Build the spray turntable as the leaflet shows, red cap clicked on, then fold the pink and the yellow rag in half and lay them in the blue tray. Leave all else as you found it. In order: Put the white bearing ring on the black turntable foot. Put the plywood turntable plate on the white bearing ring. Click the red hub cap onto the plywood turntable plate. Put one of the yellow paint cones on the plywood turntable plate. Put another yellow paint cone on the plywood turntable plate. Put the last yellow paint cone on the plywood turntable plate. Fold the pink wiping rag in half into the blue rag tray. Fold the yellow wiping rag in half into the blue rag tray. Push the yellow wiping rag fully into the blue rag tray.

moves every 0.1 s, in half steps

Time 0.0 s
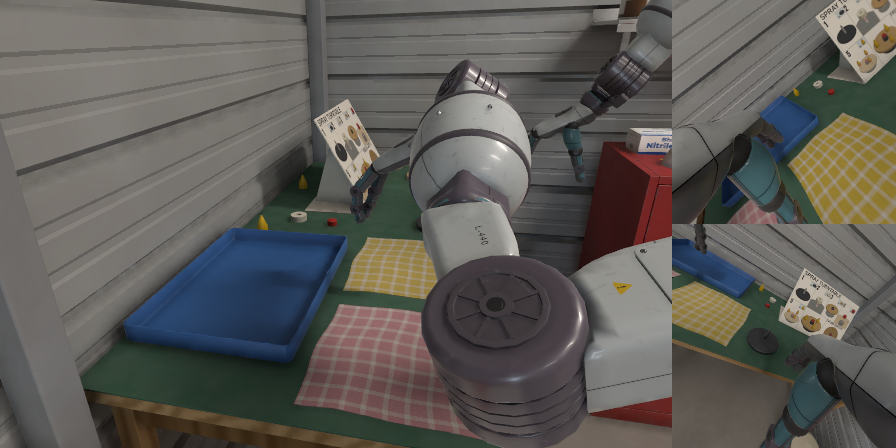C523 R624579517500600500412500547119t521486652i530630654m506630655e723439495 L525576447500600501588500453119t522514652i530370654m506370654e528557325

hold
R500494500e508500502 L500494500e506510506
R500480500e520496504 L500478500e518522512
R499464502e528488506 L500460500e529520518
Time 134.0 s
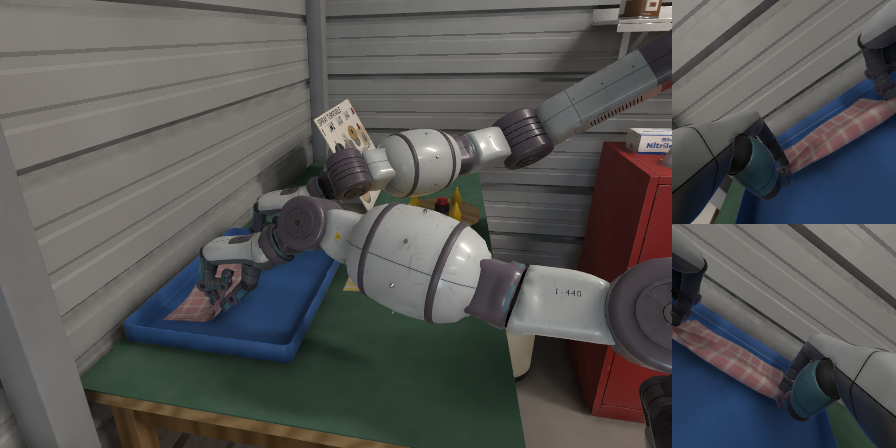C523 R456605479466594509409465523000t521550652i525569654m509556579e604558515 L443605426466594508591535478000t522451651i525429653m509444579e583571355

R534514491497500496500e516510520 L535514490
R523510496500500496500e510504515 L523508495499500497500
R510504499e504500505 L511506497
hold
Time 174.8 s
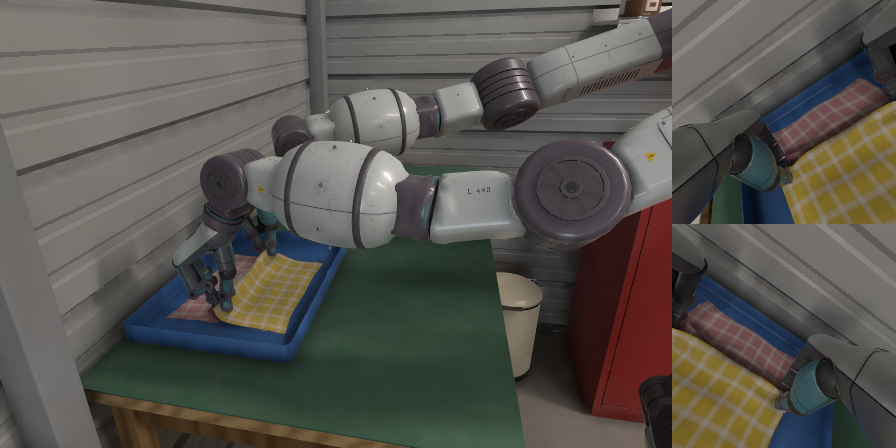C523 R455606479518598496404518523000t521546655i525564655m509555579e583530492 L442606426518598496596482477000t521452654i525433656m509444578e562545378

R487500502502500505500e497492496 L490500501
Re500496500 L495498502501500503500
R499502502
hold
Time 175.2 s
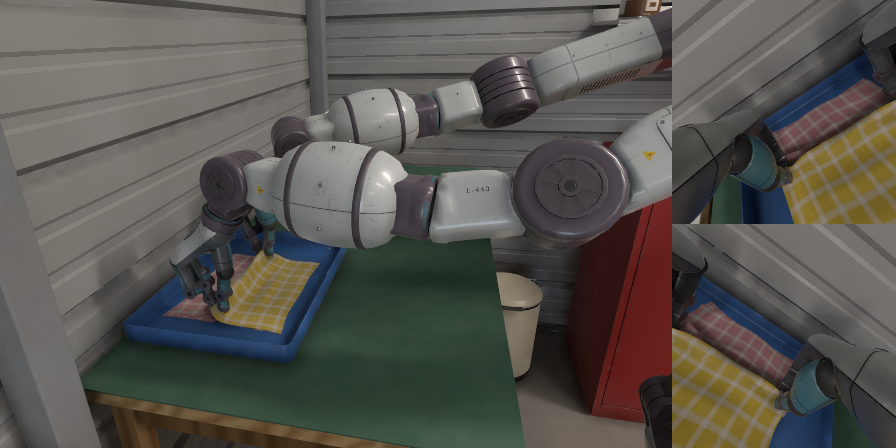C523 R453607479516599497404516523000t521546655i525564655m509555579e582528491 L440606427516599496596484477000t521452654i525433656m509444578e562545378

hold
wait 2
Rt501514496i502491497m500500502 Lt501489497i502510497m500501502
Rt501503498i500503500m500499507 Lt501500498i500499499m500501507
Rt500492499i499511500m500501509 Lt500510499i498486500m500501512
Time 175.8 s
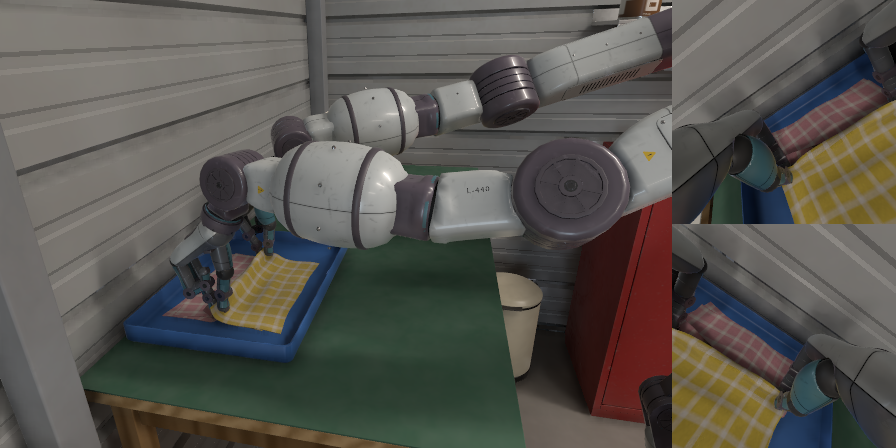C523 R453606479515599497404516523000t522545655i525564655m509555582e582528491 L440606427516599496596484477000t521452654i525432656m509445581e562545378

Rt500490498i497518501m500500511 Lt500512499i498487499m500499509
Rt500490499i497519500m500500507 Lt500512500i499488499m500500507
Rt500495499i499508499m500499504 Lt500505500i500496499m500500503
Rt500499500i500500499 Li500499500
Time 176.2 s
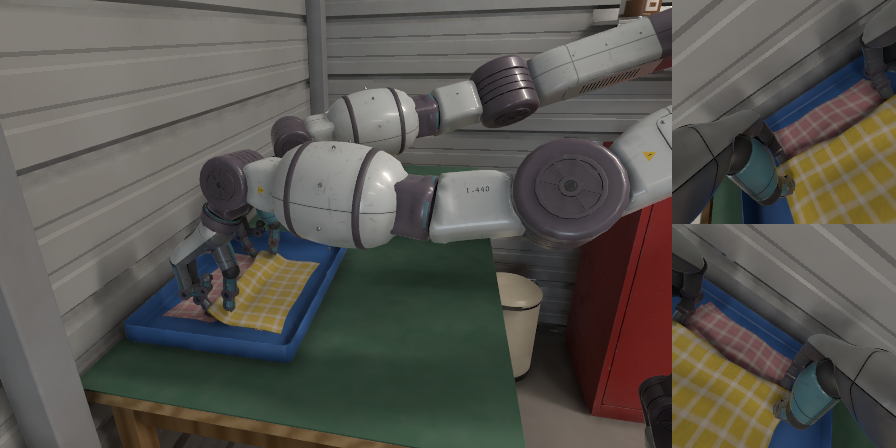C523 R453606479515599497404516523013t522535653i523583655m509555592e582528491 L440606427516599496596484477012t521464653i523419654m509445592e562545378

hold
hold
R500484500500500504500 L501484498500500504500
R503466499501500507500t500498500i500502500 L504466497501500507500t500502500i499498500
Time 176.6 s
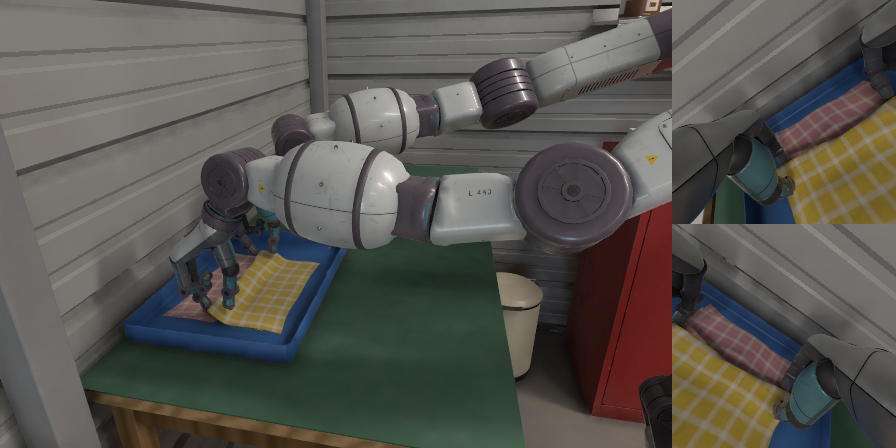C523 R453604479513599497404514523012t522536653i523581655m509554593e583529494 L440604426514599496596486477012t521464653i523419655m509445592e563546377

R516452500501500510500t500497500i500503500 L515452497503500511500t500503500
R528446495501500514500 L526446494503500515500
R546464491504500518500 L543464487504500518500i500499500e542558423
R559484484506500522500 L557482483506502522500
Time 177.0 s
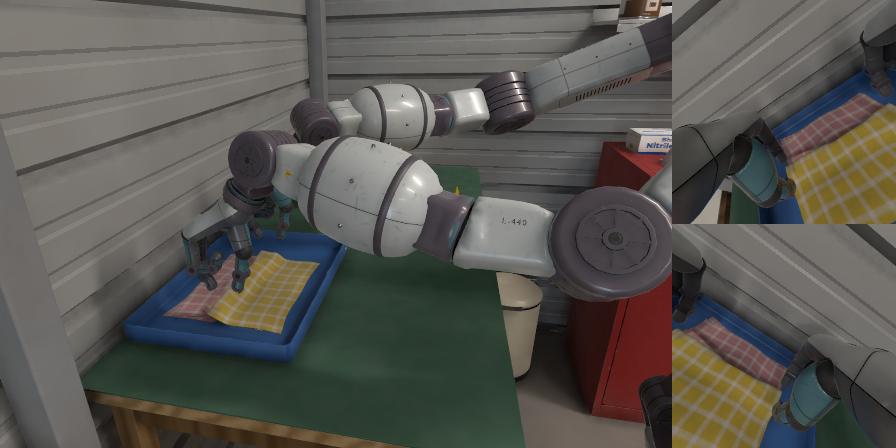C523 R460595478501600500403501524016t521533653i523583655m509554593e591537512 L447595425501600499597499476016t521467653i523417655m509445592e569555365

R566496484505500523500 L565498481506502522500
R566500484504500523500 L565500481506500522500
R558500486504500518500e548534554 L556498485506500519500
R542502489502500513500 L544502490504500514500
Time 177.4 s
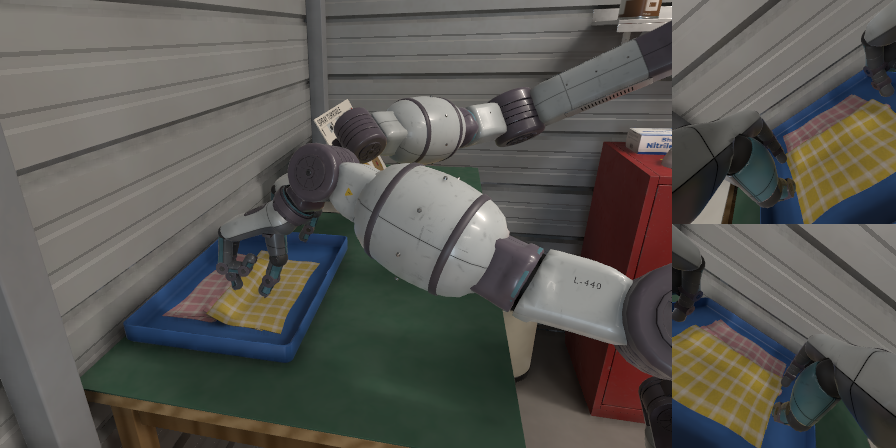C523 R472594475485599504404484524016t521533653i523583655m509554593e603548528 L459594421485599503596515476016t521467653i523417655m509445592e582569349

R524500493501500507500 L526502494503500506500
R509506496
L500504500500500500500
hold
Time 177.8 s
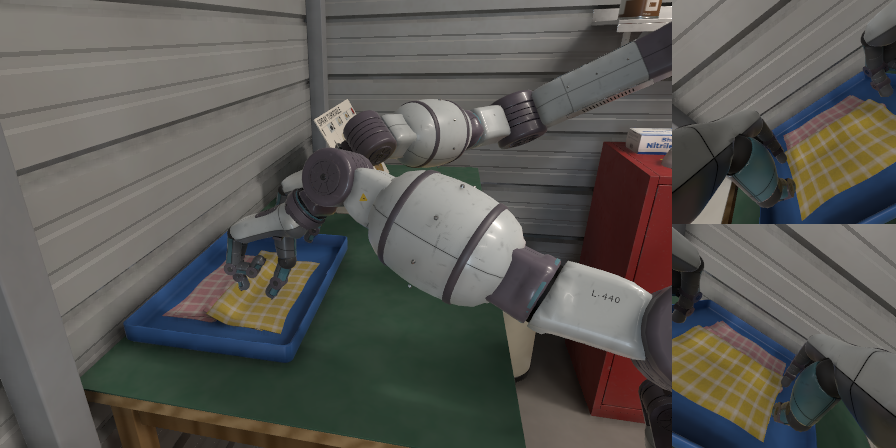C523 R474595474483598504404482524016t521533653i523583655m509554593e606549530 L461594421483598504596518477016t521467653i523417655m509445592e586572346

hold
R503506499501500503500 L503506499502500501500
R505518496502500505500 L504518500503500504500
R507532492502500505500 L507532499501500507500
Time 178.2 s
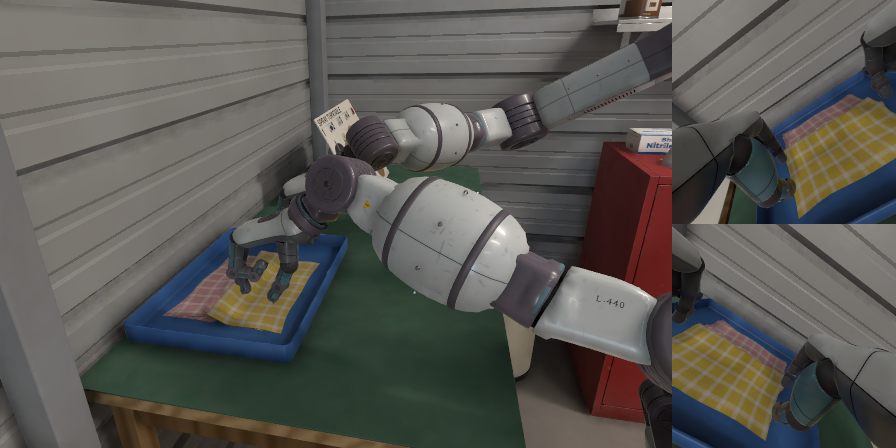C523 R475597474481598505405480524016t521533653i523583655m509554593e607551530 L462597421481598505595519477016t521467653i523417655m509445592e587573345

R507536492502500508500 L509538500501500510500
R506538494502500508500 L507538499502500508500
R504538497502500508500 L504538500502500508500
R501530498501500507500e512514500 L502530501501500507500
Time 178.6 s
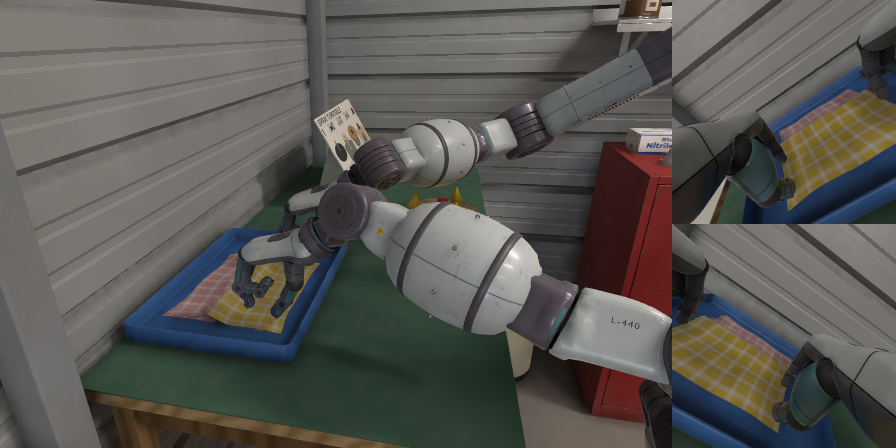C523 R475605473476597506406475523016t521533653i523584655m509554593e610556529 L462605421475597506594526477016t521467653i523417655m509445592e592578344

R503524499502500505500e508508502 L503526499502500505500
R500512500 L500512500
hold
R500502500499500502500 L500500500
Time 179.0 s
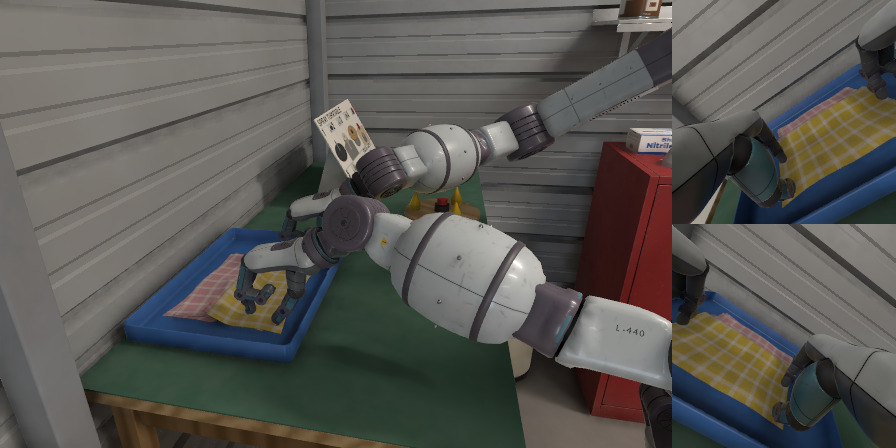C523 R475607473474596507407473523016t521533653i523584655m509554593e611557528 L463607421473596507593527477016t521467653i523417655m509445592e594579344

hold
hold
L500500500
L500502500
R500504500 L500506500
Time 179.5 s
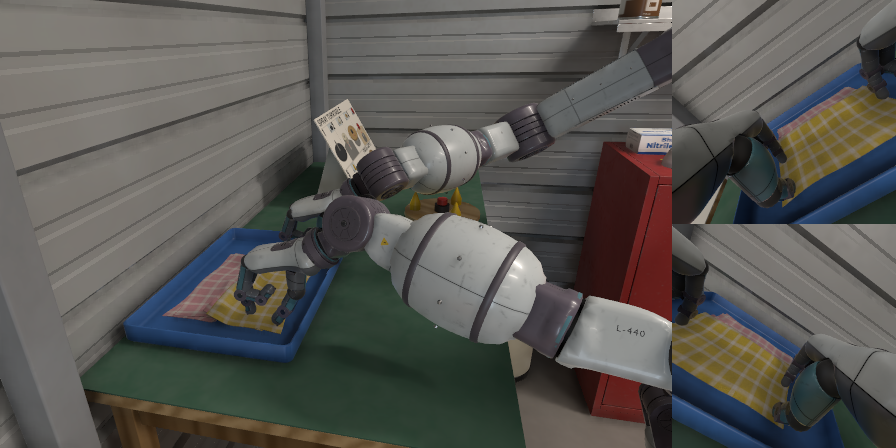C523 R475608473473596506407472523016t521533653i523584655m509554593e611557529 L463607421473596507593527477016t521467653i523417655m509445592e594579344

L499506502
R497504501 L497506501
R497504501
hold
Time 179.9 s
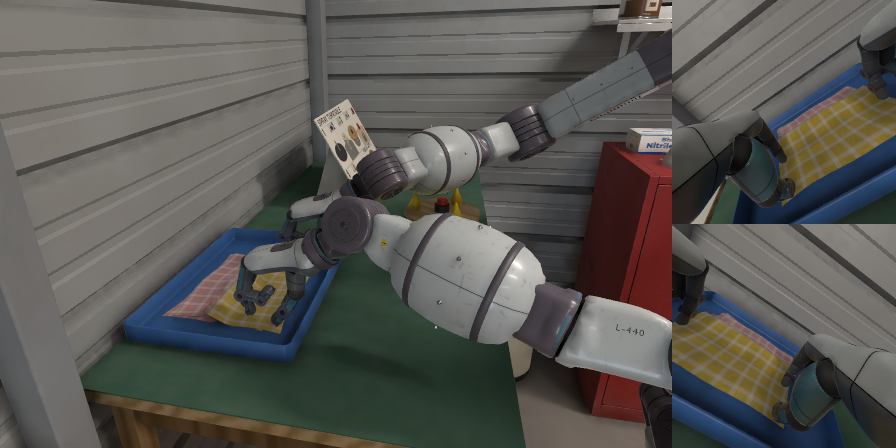C523 R475608473473596506407472523016t521533653i523584655m509554593e611557528 L462608421473596507593527477015t521467653i523417655m509445592e594579345

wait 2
R496504500 L497504501
R492504502 L492504502499500502500t501502501
R489502503 L487504502
R486502504502498501500 L485504503
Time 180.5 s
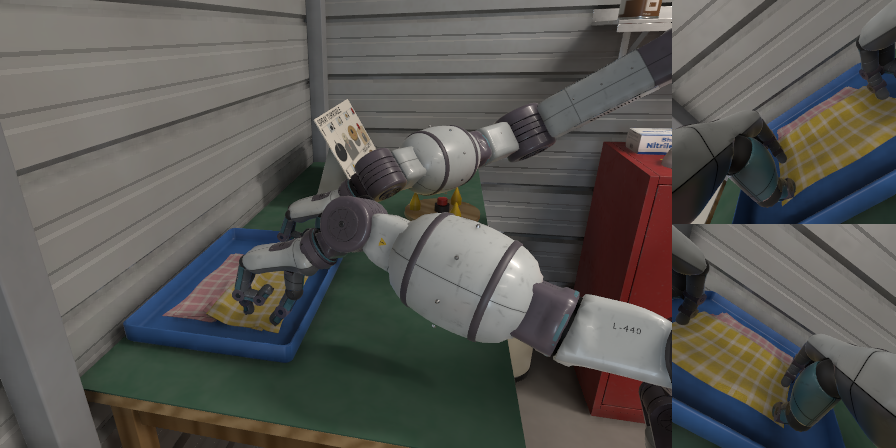C523 R474608473473596506407473523016t522533653i523584655m509554593e610557528 L461608421473596506593528477016t521467653i523417655m509445592e594579345

R486502501 L483504502
R487502502t500499501 L485502503
R487502502 L486502504
R487500502 L487502502t500501500
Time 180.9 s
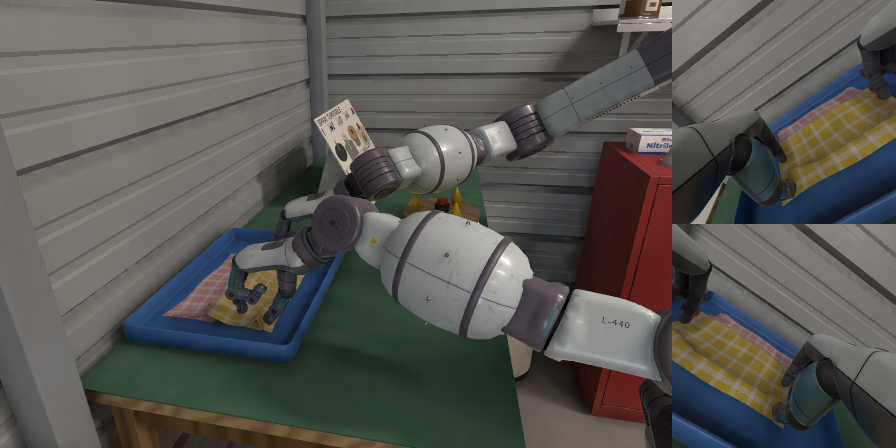C523 R472608473473596507407472522016t522532654i523584655m509554593e609556527 L458607422473596506593528477016t522468654i523417655m509445592e592578347

R490502501 L487502502
R492502502 L490502501
L495502502
L497502501t499500500
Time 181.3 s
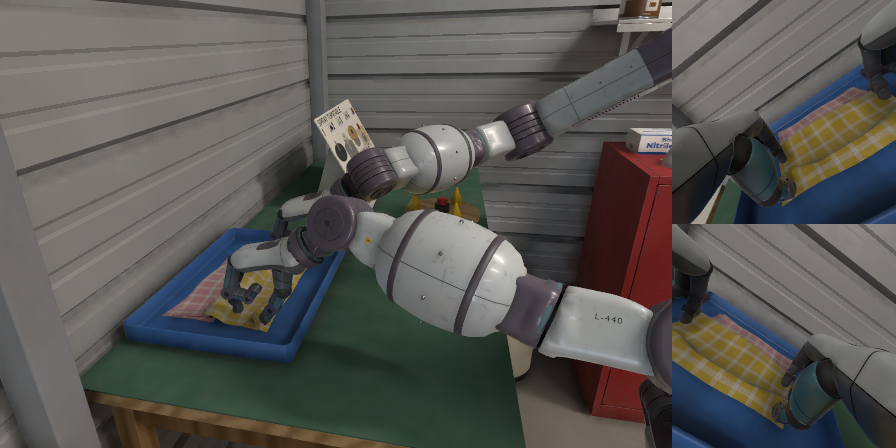C523 R470608474473596507407472522016t522532654i523584655m509554593e608556526 L457607422473596506593528477017t522468653i523417655m509445592e590577348

Rt499500499
hold
hold
hold
R499482502498502495500 L498484499500500496500t500499500
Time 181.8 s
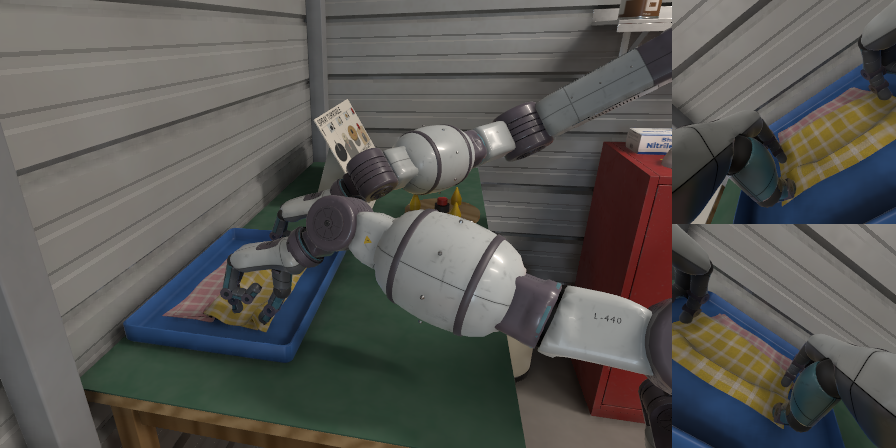C523 R470608474473596507406473522016t521532653i523583655m509554593e608556526 L457607422473596506593527477016t521468653i523417655m509445592e590577348

R498460504497502489500 L498462499498500492500
R499432502496500486500 L500434496496500486500
R509424500495500484500t500498500i499502500e479454514 L510422494496500482500t500502500i500498500
R524418497496500482500t501494500i499506500e484456521 L524416490496502482500t500505500i499495500
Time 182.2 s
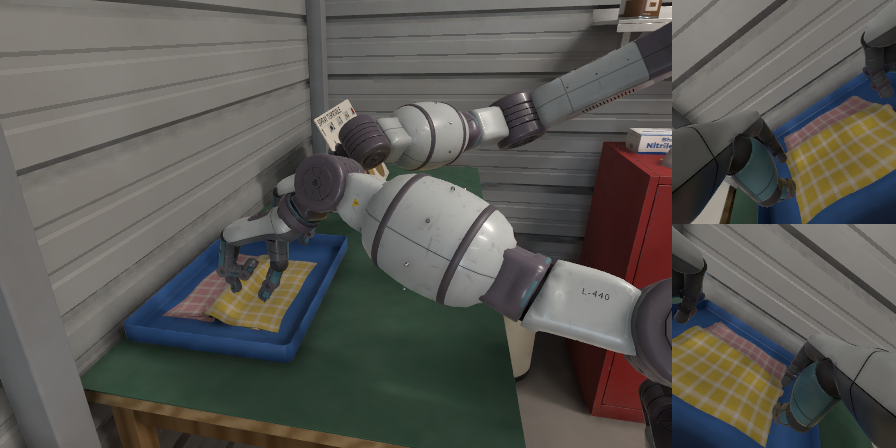C523 R471596474482598504405481524017t521532653i523584655m509554593e605550528 L457596421482598504595519477016t521467653i523417655m509445592e585572348

R541422495498500483500t501491500i499509500e493466526 L540422485495502484500t500509500i499492500
R560438490497500485500t501490500i499510500e504482530 L558438482497500485500t500510500i499490500
R567442486497500489500t500489500i499511500e511486531 L568442480498500487500t500511500i499489500
R572446485497500489500t500489500i500511500e513488530 L575448479497500489500t500511500i499489500
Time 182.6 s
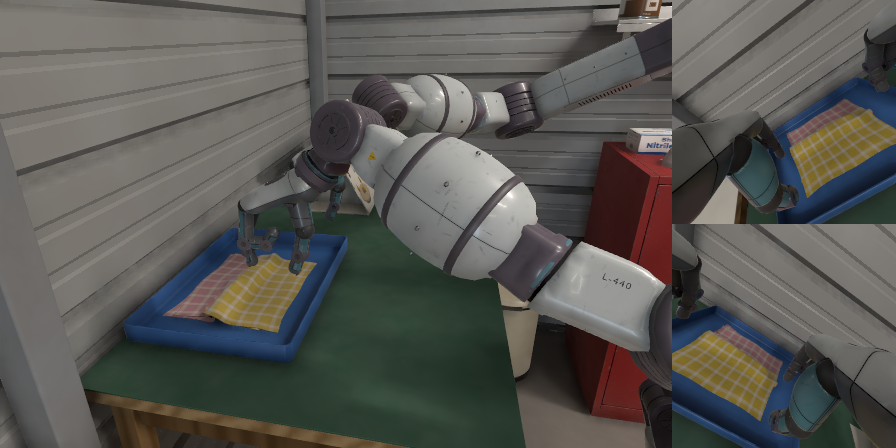C523 R485580472492600502403491524037t521519653i521598655m509554593e606545534 L471580417492600502597508476036t521480653i522403655m509445592e584569342

R574450486498500487500i500507500e512490527 L576450478497500489500t500509500i499492500
R571454486500500488500e510490524 L572454478497500489500
R563458489499500490500e507490520 L562458482499500490500i500498500
R549468490498500492500e504492514 L549468486499500490500
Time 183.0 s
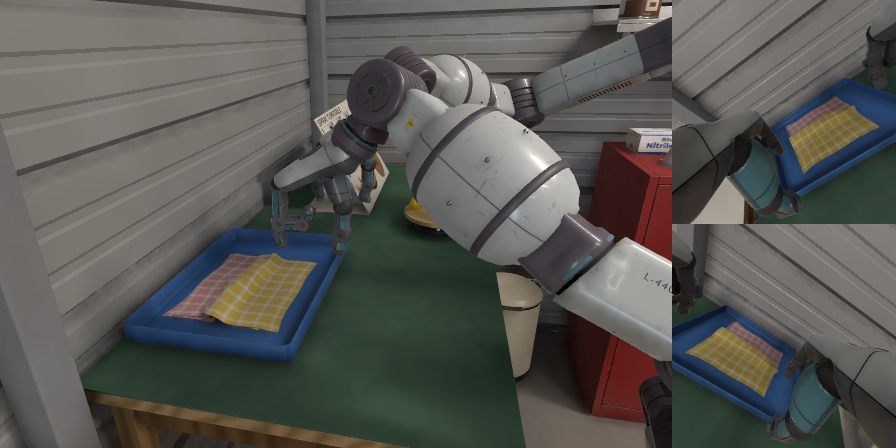C523 R499570469498600500403498524046t522513653i522603655m509554593e609543540 L486570413497600501597503476046t521487653i521397655m509445592e587568335

R533478493499500493500 L535478490
R518490496 L518490496
L505498498
L498502499499500497500
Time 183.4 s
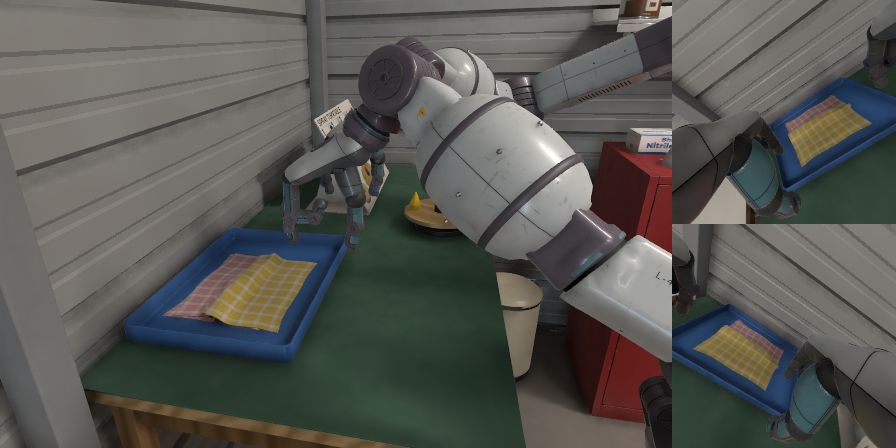C523 R503568468500600500403500524046t522513653i522603655m509554593e609542541 L489568412499600500597501476046t521488653i521397655m509445592e587568333

L498500499
hold
hold
hold
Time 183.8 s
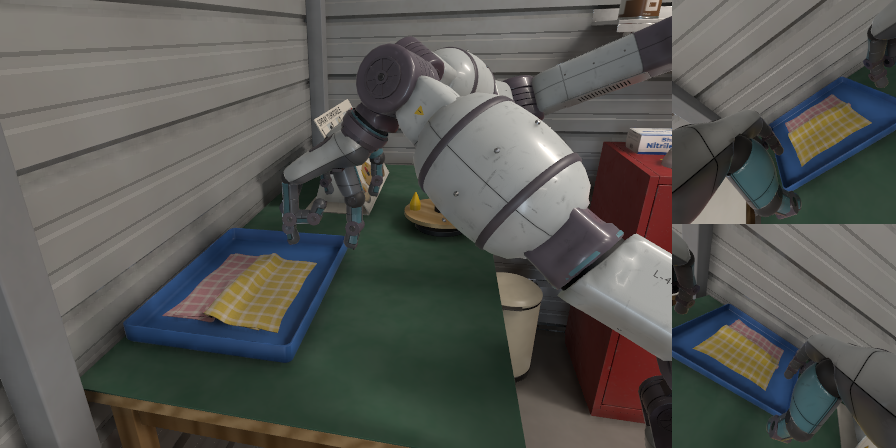C523 R503568468500600500403500524046t522513653i522603655m509554593e609542541 L489568411500600500597500476046t521488653i521397655m509445592e587568333

hold
hold
hold
hold
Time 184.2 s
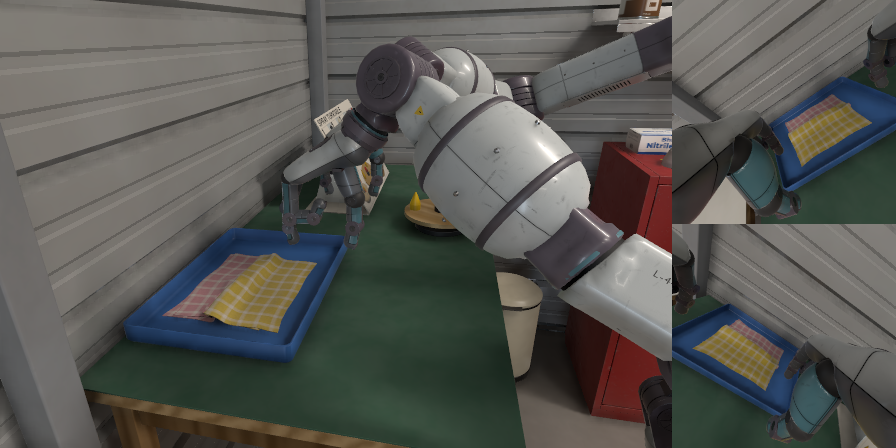C523 R503568468500600500403500524046t522513653i522603655m509554593e609542541 L489568411500600500597500476046t521488653i521397655m509445592e587568333

done
